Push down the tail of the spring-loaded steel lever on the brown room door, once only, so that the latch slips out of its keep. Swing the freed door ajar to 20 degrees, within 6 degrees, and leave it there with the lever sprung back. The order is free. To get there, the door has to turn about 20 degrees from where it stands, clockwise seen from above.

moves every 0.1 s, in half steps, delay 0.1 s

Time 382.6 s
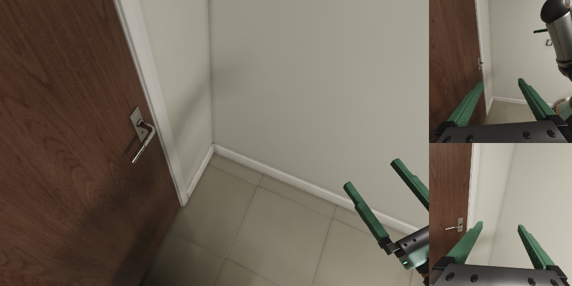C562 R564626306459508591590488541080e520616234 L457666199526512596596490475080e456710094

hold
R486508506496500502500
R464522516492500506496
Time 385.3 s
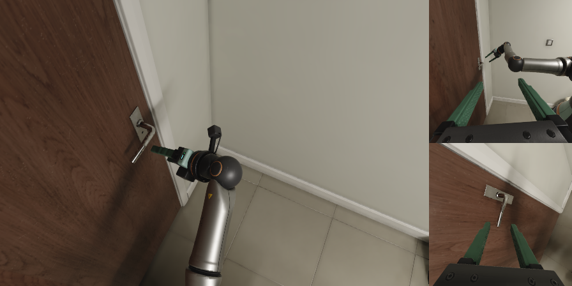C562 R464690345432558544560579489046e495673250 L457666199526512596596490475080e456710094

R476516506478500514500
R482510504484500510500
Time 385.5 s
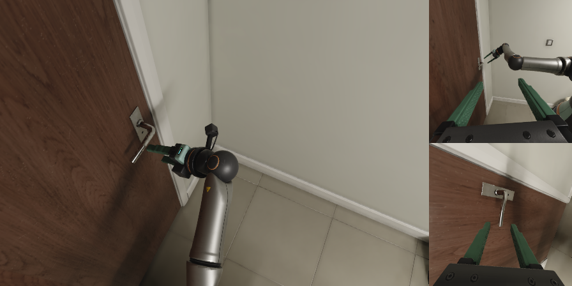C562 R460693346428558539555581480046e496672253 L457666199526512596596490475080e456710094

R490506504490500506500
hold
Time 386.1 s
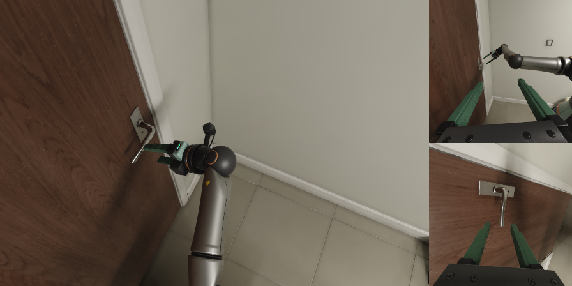C562 R458694347426558535552582476046e497671256 L457666199526512596596490475080e456710094

R450548523
R444550525
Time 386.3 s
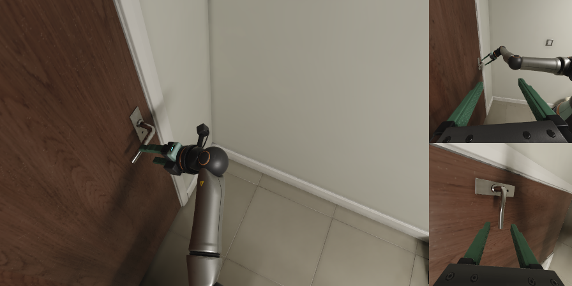C562 R453699349426558535552582475046e498673257 L457666199526512596596490475080e456710094

R452542523
R460532518500500500460
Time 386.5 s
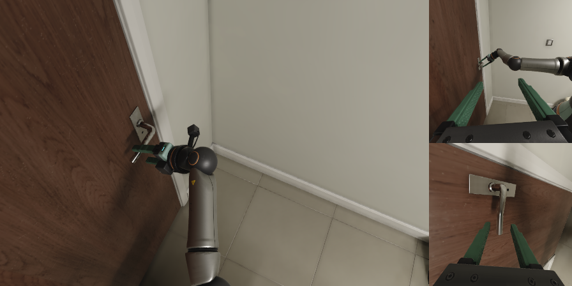C562 R446706352426558534552582475046e500676261 L457666199526512596596490475080e456710094

R472522514500500500460
R482514508500500502460
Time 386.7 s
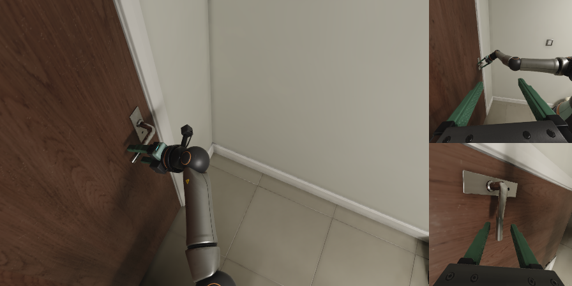C562 R443708353426558534553581475042e501677262 L457666199526512596596490475080e456710094

R492506504502500502463
hold
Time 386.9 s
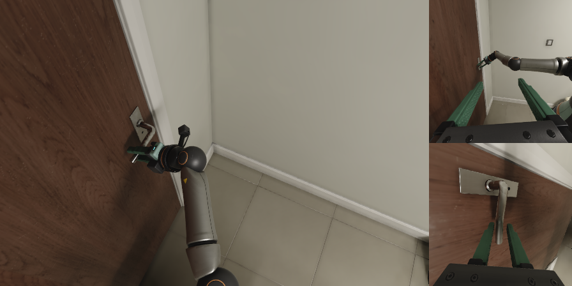C562 R441709354426557534552582475024e502678264 L457666199526512596596490475080e456710094

R502502500
R502504500498502500500
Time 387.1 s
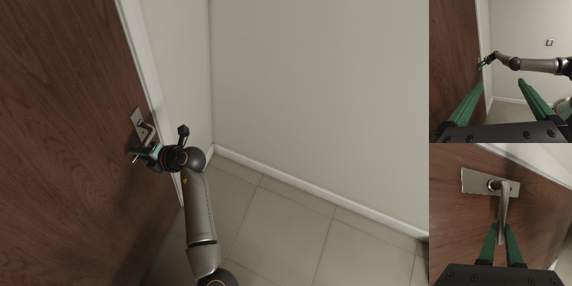C562 R441708354426557535552582477016e502678264 L457666199526512596596490475080e456710094

hold
hold
R502512502508502496500
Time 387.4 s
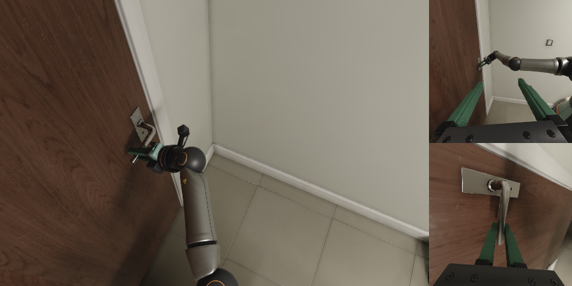C562 R441708354426557535552582477016e501678264 L457666199526512596596490475080e456710094

R502520504518502490500
R504532506526502486500
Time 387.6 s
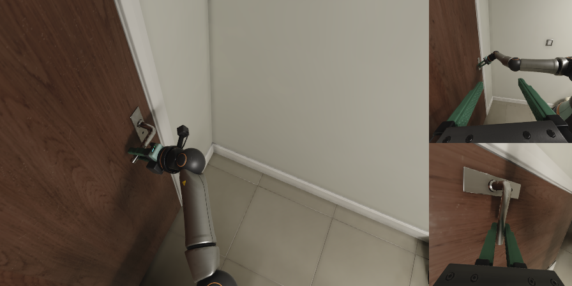C562 R441709354427557538554582481016e501678263 L457666198526512596596490475080e456710094

R504536510532502484500
R506538512534502482500
